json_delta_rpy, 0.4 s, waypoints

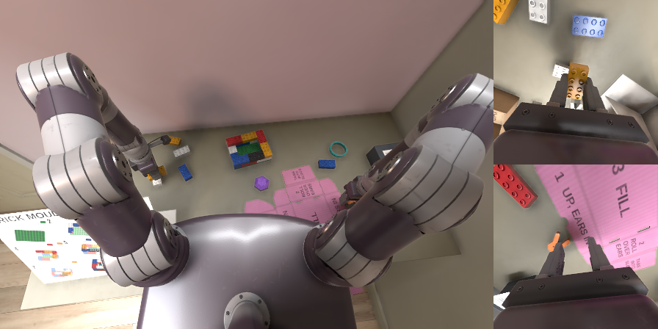R 256 -362 72, 0 1 -100, 0 100 1, 46. L 358 330 90, 0 1 -100, -88 -47 0, 30. Base. Head 0 63. Camera 5 0 844, 45 0 -89, 0 -100 0

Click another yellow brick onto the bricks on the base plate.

{"right": {"position": {"x": -109.8, "y": -79.6, "z": -7.4}, "rotation": {"roll": 0.0, "pitch": -0.2, "yaw": 22.7}}, "left": {"position": {"x": 30.4, "y": -72.8, "z": -0.1}, "rotation": {"roll": -0.4, "pitch": -0.2, "yaw": -26.3}, "grip": 0.22}, "base": {"forward": -0.1, "left": 0.1, "turn_left": 0.0}}
